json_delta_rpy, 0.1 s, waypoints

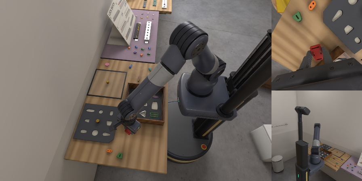R 444 309 79, 0 1 -100, 85 -53 0, 35. Base. Camera 382 596 871, 6 -56 -83, -99 -12 1

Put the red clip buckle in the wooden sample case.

{"arm": {"position": {"x": -78.4, "y": -114.1, "z": 6.4}, "rotation": {"roll": -0.5, "pitch": 0.3, "yaw": 18.6}, "grip": 0.26}, "base": {"forward": 0.4, "left": 0.4, "turn_left": 0.0}}
